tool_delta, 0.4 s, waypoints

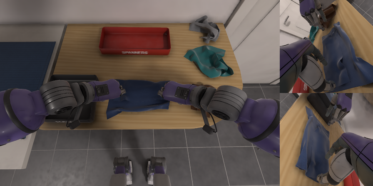R 114 492 210, 2 91 41, -96 -11 27, 27, tips 15 17 125, 15 76 126, 6 44 74, -10 40 66. L -102 493 220, -2 91 41, -97 8 -22, 27, tips 15 -18 124, 15 -77 125, 7 -43 75, -10 -40 66. Base. Head 0 66. Camera 557, 0 91 41, 100 0 0

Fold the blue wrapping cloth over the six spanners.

R488481482513522547499t500500500i500500500m500500500r500500500 L494521481488523450499t500500500i500500500m500500500r500500500 B500500500 E500499
